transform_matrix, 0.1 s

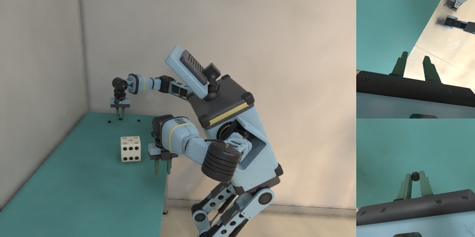R 562 -389 111, 1 0 -100, 100 5 1, 19. L 368 255 143, -1 0 -100, -99 -11 1, 36. Base. Camera 477 1219 786, -15 -91 -39, -99 14 5
right matrix: -0.046 0.999 0.013 0.562 0.999 0.046 0.000 -0.389 -0.001 0.013 -1.000 0.111; gripper: 0.019
left matrix: 0.108 -0.994 -0.008 0.368 -0.994 -0.108 0.001 0.255 -0.002 0.007 -1.000 0.143; gripper: 0.036
base: 0.000 0.000 0.000

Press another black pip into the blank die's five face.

right matrix: -0.047 0.999 0.012 0.557 0.999 0.047 0.004 -0.341 0.004 0.012 -1.000 0.121; gripper: 0.009
left matrix: 0.108 -0.994 -0.006 0.368 -0.994 -0.108 0.001 0.255 -0.002 0.006 -1.000 0.144
